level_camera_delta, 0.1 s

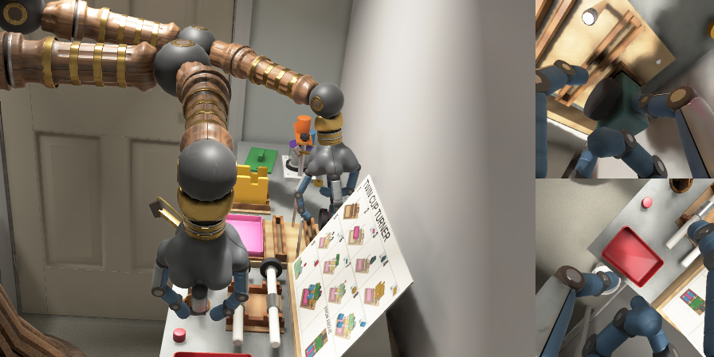R -51 622 790, -1 98 21, 100 0 3, 30, tips 0 -25 179, 109 0 179, 0 25 179, 26 0 113. L 238 717 1338, 21 97 -12, 0 13 99, 48, tips 0 24 177, 73 0 179, 0 -43 184, 26 0 114. Base. Camera 826, 4 43 90, 100 -9 0

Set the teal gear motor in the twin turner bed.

R500500500500500500499t500500500m500500500r500500500 L499505500500500500485t500489494i500500500m500517495r500500500 B500500500
